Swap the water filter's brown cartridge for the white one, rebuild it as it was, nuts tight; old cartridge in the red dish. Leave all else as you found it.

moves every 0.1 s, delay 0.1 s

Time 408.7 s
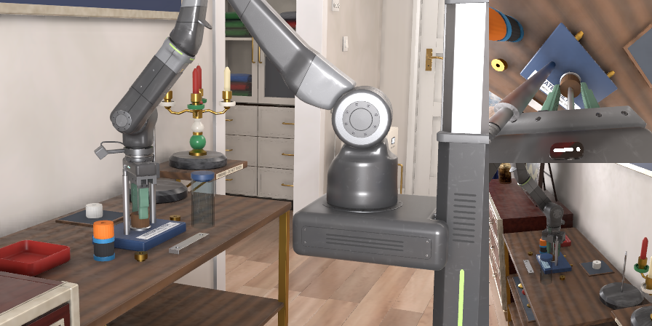C510 R438603657500600500455500589040e486466629

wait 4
R501487500
R501474500
R501462500
R501452500
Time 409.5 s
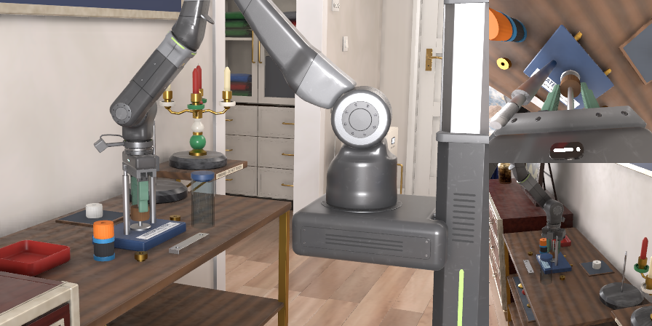C510 R438598657500600501455500590040e489463628

R501451500
R501453499
R500455499
R499453498
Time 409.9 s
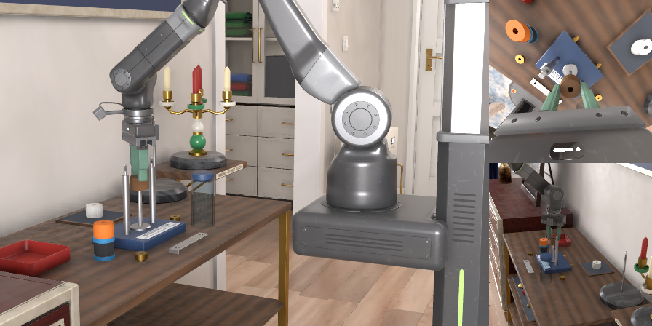C510 R438581657500600501455499589040e500453626

R493454492
R486468483
R474483473
R466493465
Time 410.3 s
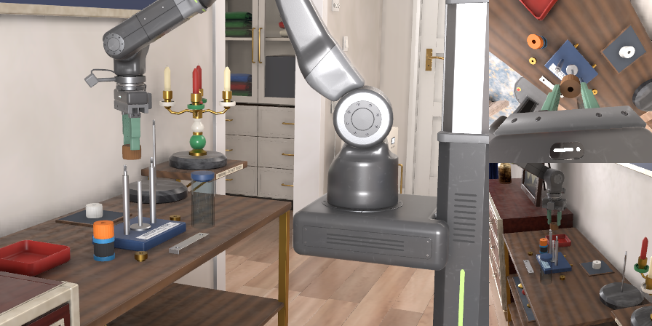C510 R433562652500600501455499590040e508447622

R463502462
R463510461
R463517462
R464522463
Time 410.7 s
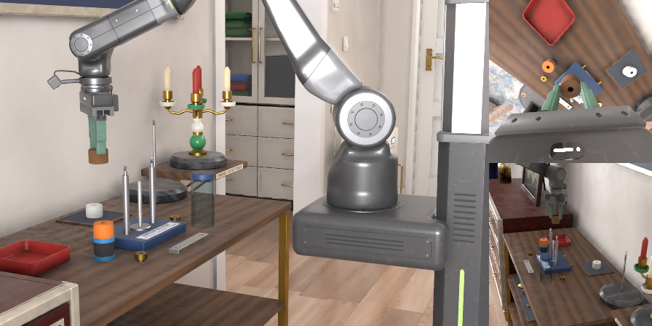C510 R417564636500600501455499589040e499453615

R466525465
R467528466
R469531468
R471534469
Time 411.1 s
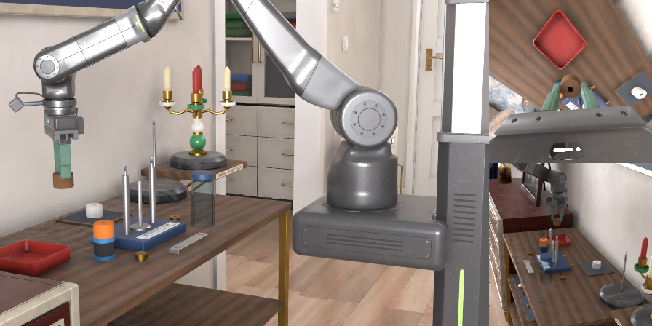C510 R403573622501600501455499589040e486464608

R474537473
R477540477
R486537486
R495530493
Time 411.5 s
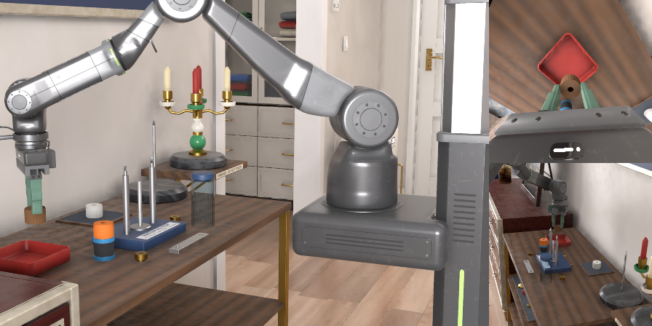C510 R391589610501600501455499589040e474480601

R500516498
R502506500
R502500501
hold
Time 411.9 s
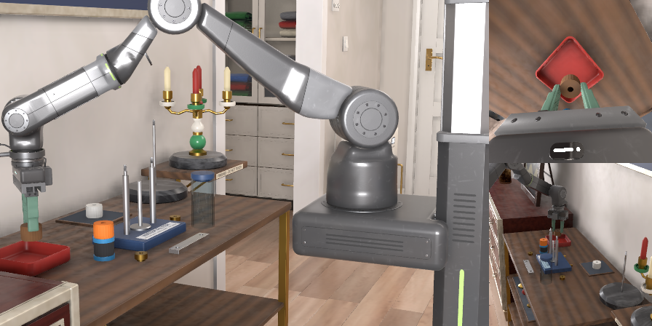C510 R390597608500600501455499589040e471485600

hold
hold
R501510500
R501521500499501500500
R501527500
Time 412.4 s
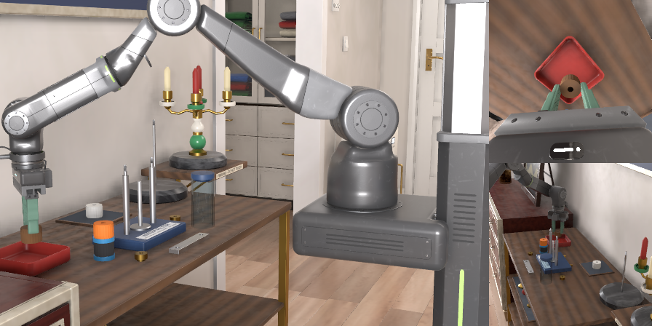C510 R389599608500600501455499589040e470486600

R502525501
R502519500
R502512500
hold
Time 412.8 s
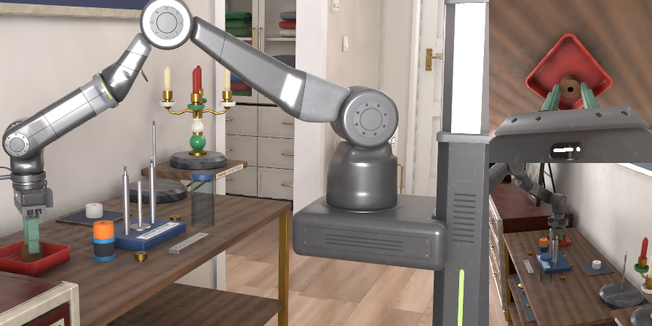C510 R389610608500600500456500590040e467492600

hold
hold
hold
R502501500500500500514
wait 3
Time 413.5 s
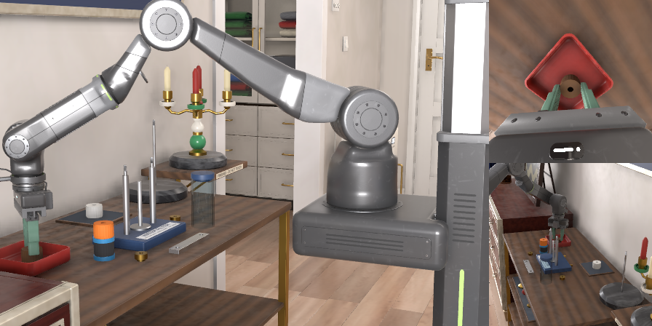C510 R389610608500600500456500590050e467493600

hold
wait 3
R502487501
R502473503500500501503
R504465515
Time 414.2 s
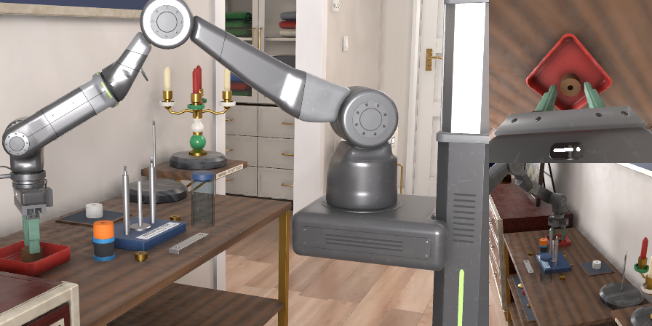C510 R389607608500600500456500590054e467492600

R506467528
R508471541
R509477548
R509482552
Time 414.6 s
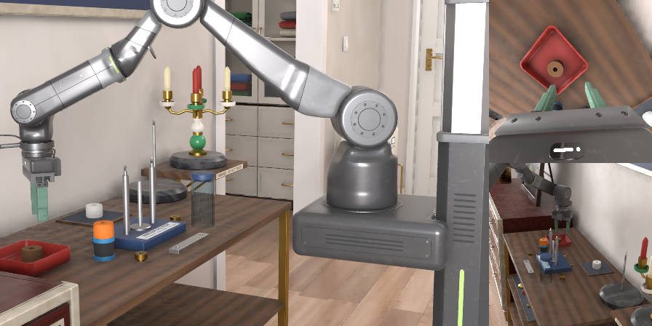C510 R391593622499600500456500590057e472482606

R510486553
R510488554
R510490555
R510493555
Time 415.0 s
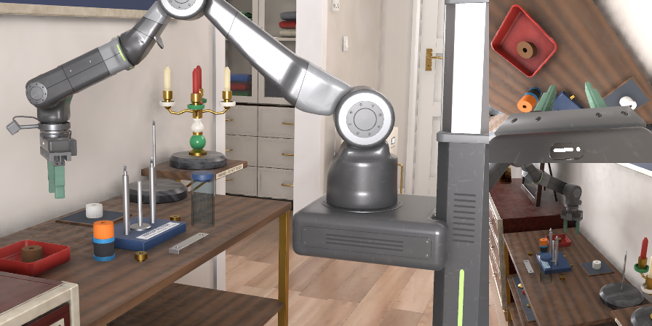C510 R395587645499600499456500590057e475478619

R510495555
R510497555
R510499555
R510502555
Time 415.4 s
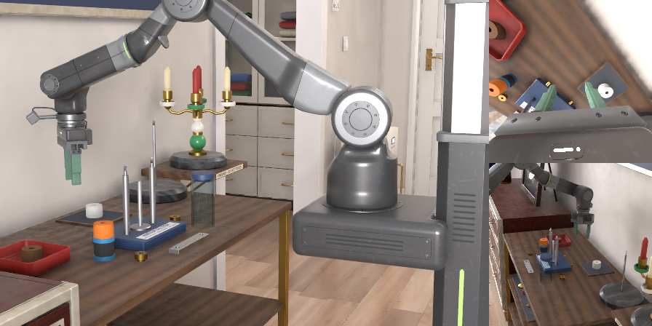C510 R398585669499600499456500590057e476479632

R510505554
R510511552
R509516548
R507522534
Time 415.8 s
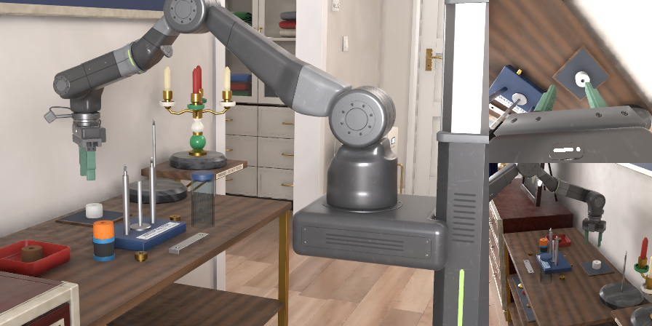C510 R401588692500600499456500590057e476485645

R505524518
R503518506
R502511501
hold
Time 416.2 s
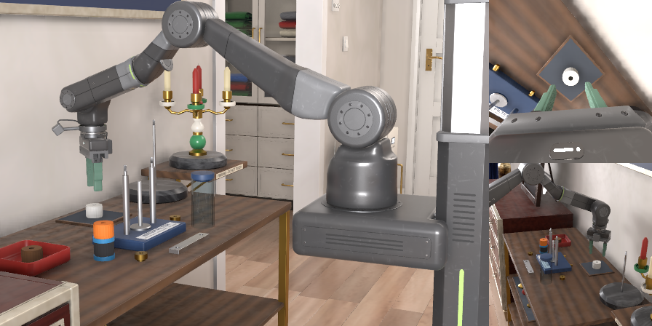C510 R403597700500600499456500590057e475492651

R501502498
hold
hold
hold
hold
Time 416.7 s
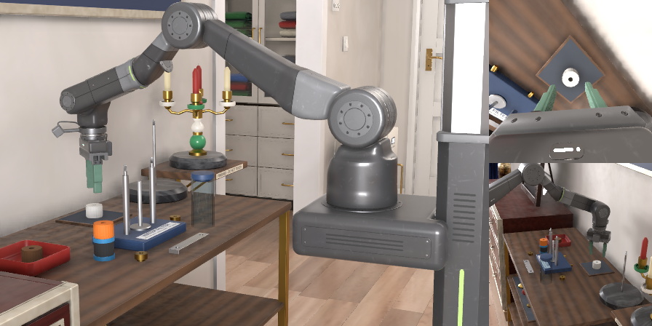C510 R402598700499600500456500590057e474493651

hold
R501500498
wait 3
R500511499
R499522499500499499500
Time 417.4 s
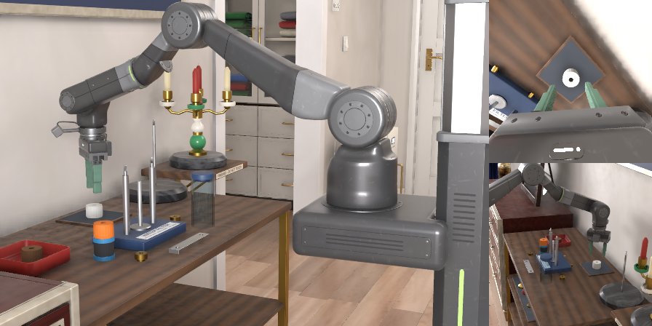C510 R402598700500600500456500590057e474493651

R500529498
R501527499
R502521499
R502514499
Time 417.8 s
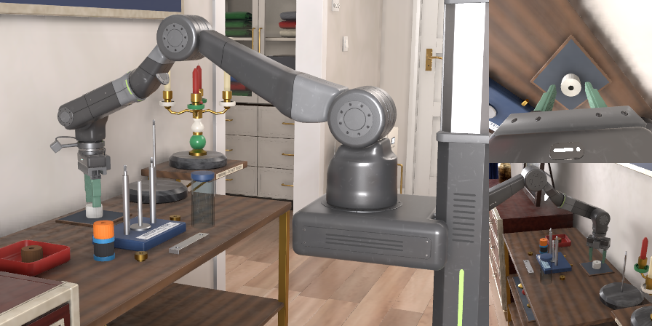C510 R402608700501600500455501589057e471500652

R502506499
hold
hold
R501501499500500500479
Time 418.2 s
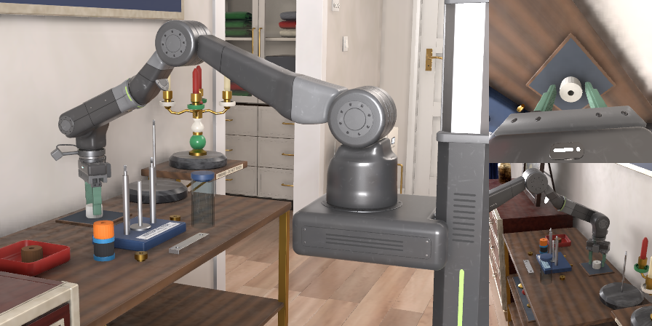C510 R402612700501600500455501589057e470502652

hold
R502500499
hold
R502500499501500501493
